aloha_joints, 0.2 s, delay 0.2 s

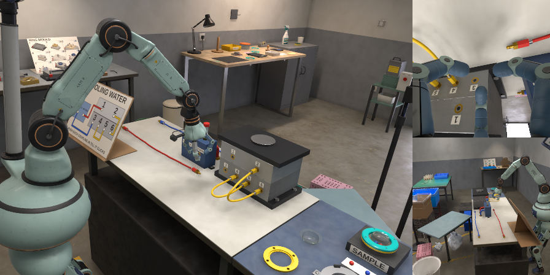R joints 19 25 106 -5 30 -55, 494 -189 976, 19 -15 -97, 75 66 5, 36, tips 0 -26 133, 22 13 133, -23 13 133. Torso joints 298. Base. Camera -357 -1106 1612, 63 66 -40, 74 -67 7
[0.324, 0.436, 1.853, -0.090, 0.519, -0.960, 0.25, 0.000, -0.026, 0.133, 0.022, 0.013, 0.133, -0.023, 0.013, 0.133, 0.298, 0.000, 0.000, 0.000]

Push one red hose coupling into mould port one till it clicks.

[0.185, 0.531, 1.767, -0.178, 0.595, -0.316, 0.25, 0.000, -0.026, 0.132, 0.023, 0.014, 0.132, -0.022, 0.013, 0.133, 0.298, 0.000, 0.000, 0.000]
